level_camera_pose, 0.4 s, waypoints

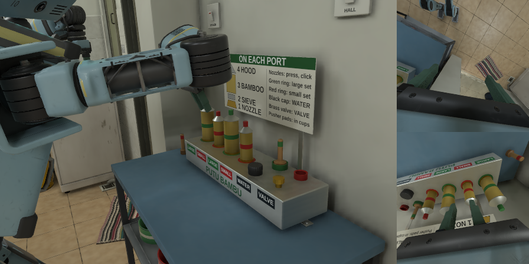R 5 226 977, 38 91 19, -45 0 89, 31. L -450 117 1199, 0 100 1, -66 -1 75, 110. Base. Camera 463, -2 30 95, 100 7 0
R501557494538591519455500589031 L387529550500600501434499575110 B500500500

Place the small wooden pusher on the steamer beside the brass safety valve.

R482563525538591519455500589031 L388529550
